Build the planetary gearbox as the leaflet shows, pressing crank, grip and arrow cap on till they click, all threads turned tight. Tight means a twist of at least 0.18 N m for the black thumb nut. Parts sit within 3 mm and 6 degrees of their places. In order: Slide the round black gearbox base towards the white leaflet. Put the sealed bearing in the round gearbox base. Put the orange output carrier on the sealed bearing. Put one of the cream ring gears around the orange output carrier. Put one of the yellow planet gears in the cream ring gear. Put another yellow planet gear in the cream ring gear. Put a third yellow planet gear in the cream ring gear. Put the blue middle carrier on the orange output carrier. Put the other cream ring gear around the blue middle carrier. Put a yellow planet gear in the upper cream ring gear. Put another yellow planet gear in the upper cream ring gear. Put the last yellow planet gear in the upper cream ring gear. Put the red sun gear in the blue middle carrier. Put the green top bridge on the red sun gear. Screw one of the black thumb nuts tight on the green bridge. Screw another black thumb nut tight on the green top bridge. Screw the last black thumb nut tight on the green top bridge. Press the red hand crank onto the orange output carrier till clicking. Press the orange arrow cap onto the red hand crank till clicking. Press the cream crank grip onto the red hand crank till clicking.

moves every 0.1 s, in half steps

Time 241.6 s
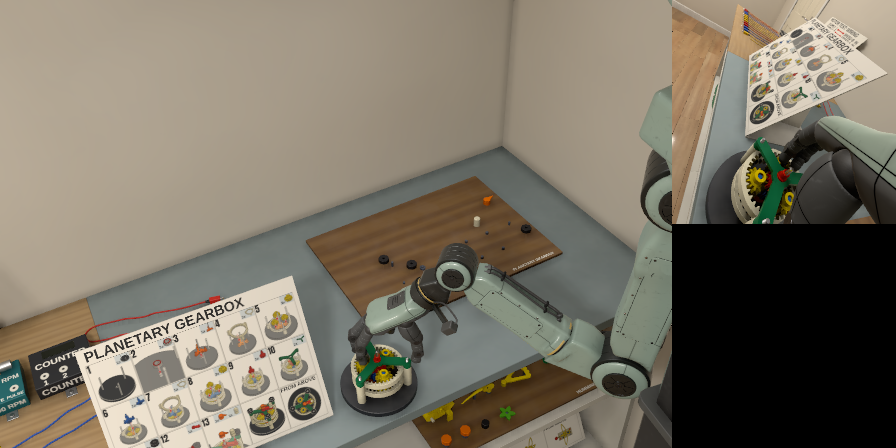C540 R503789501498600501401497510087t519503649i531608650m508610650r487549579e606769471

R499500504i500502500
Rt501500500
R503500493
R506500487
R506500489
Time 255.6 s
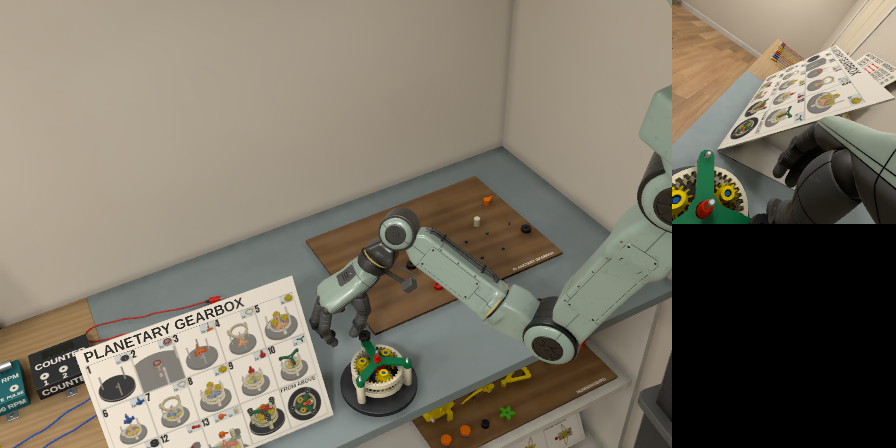C540 R481785514497600499403496475025t519537647i531581650m508581650r487549580e580762487

R515502520500498500500t496497500
R523502513t498495501
R525502507t499493502
R525502497500498500500t501492502
R522500489t503494501
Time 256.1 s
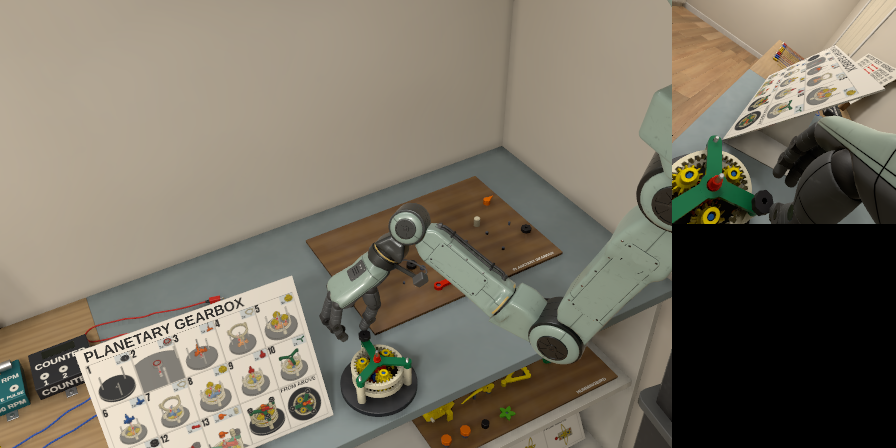C540 R486785516496600499404496474029t515533648i531581650m508581650r487549580e582763487

R518502481t504494501
R512502476t506496501
R503502474500498500500t507499501
R496502473t507502501
R486502476t506504500
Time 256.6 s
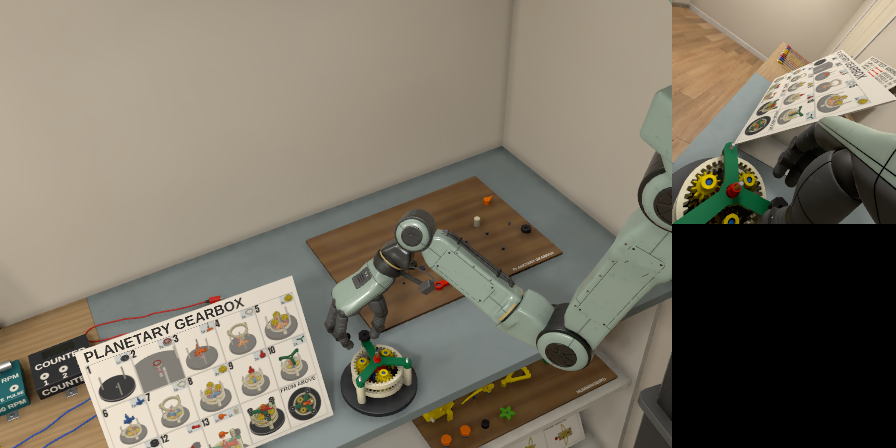C540 R488785511496600499404496473037t520524650i531581650m508581650r487549580e585764485

R478502483t504507499
R473500492499498502500t502508499
R474498500t499509499
R474498510500498500500t497508499
R478498518t495506499
